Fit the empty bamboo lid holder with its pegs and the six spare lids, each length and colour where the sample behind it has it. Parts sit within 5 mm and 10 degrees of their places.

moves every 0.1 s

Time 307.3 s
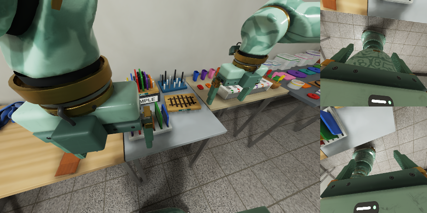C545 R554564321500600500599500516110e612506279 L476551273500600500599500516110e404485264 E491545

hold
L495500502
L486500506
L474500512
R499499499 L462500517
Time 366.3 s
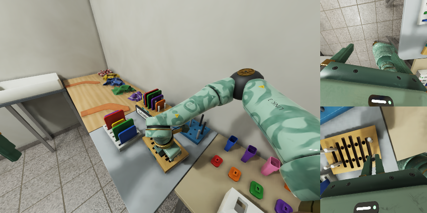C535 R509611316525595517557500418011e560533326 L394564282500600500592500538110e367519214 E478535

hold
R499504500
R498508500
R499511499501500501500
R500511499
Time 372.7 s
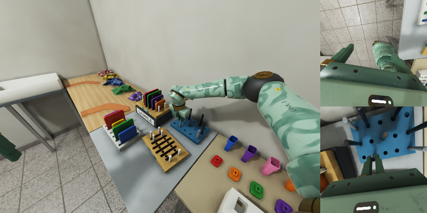C536 R528611372521596520568500427011e573534324 L394564282500600500592500538110e367519214 E478535

R496474496500501500500
R492471490500503500500
R479475479500505500500
R468482468500506500500
R462491461499505500500
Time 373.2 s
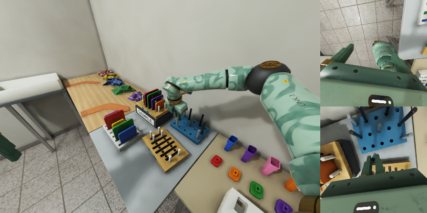C535 R520599364522596519563501423011e570527323 L394564282500600500592500538110e367519214 E478535

R461498460499504500500
R465505464499504500500
R472510471500505500500
R484514483
R494516493500502501500
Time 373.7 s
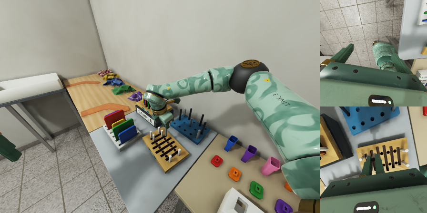C535 R504602348525595517557500418011e558528325 L394564282500600500592500538110e367519214 E478535

R499511499
hold
hold
hold
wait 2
R501499500
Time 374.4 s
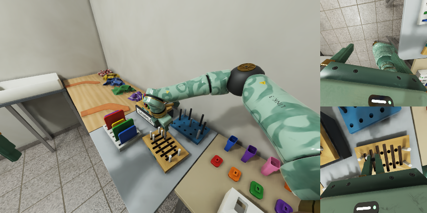C535 R504605348524596517556501417011e558529325 L394564282500600500592500538110e367519214 E478535

hold
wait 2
R499503499
R498507498500500499500
R499510498
R500511499
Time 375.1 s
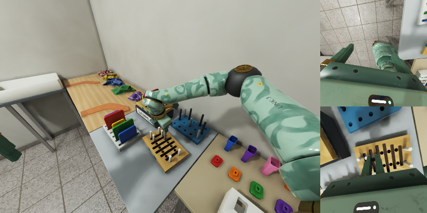C535 R503608348525595517557500418011e557531326 L394564282500600500592500538110e367519214 E478535

R500512499
R500512499
R501514499
R501514499
R501511499
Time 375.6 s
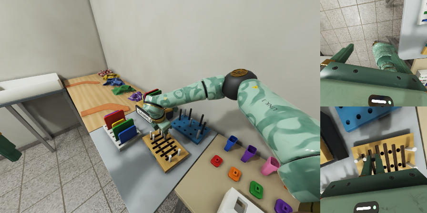C535 R503612348525595518556501417011e556534326 L394564282500600500592500538110e367520215 E478535

hold
hold
hold
R501503500
R501500500499499500510
R501499500499500501507
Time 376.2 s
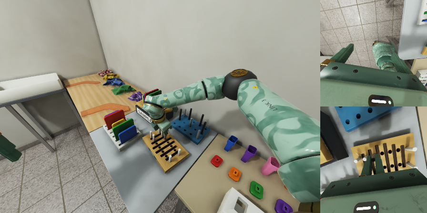C535 R503612348525595517557500418020e556533326 L394564282500600500592500538110e367519214 E478535

R501499499500500501500
hold
R500499500
hold
hold
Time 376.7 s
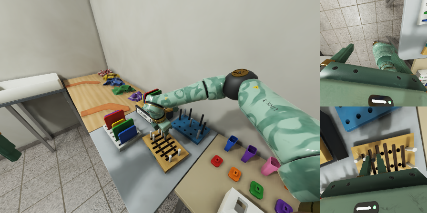C536 R503612348524596517557500418018e556533326 L394564282500600500592500538110e367519214 E478535

hold
R500492499
R501484500
R504478500500499500500
R510477500500497500500
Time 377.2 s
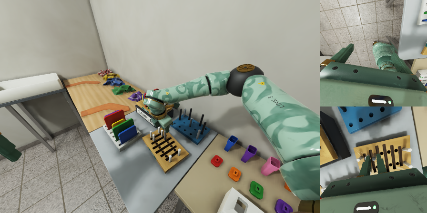C535 R505605348524596517558500418018e558530326 L394564282500600500592500538110e367519214 E478535

R525480500500495500500
R540484501500495500500
R548489502500496500500
R551493502499496499506
R552496502499497499500
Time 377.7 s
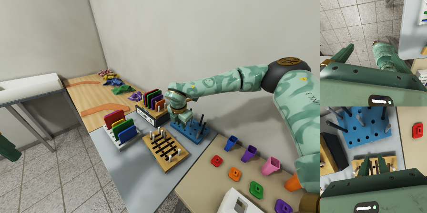C535 R526599349522596519564500424024e578525320 L394564282500600500592500538110e367519214 E478535

R552498502500497499500
R550499501500497499500
R544500501500497499500
R533500501
R522500500500499500500
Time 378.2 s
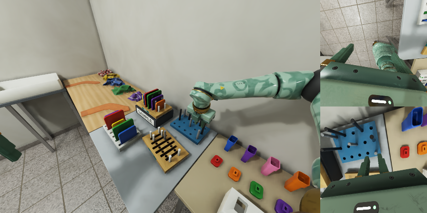C535 R548599349521596520568500427024e599527310 L394564282500600500592500538110e367519214 E478535

R511499500
hold
R501499500500500499500
hold
R500501500
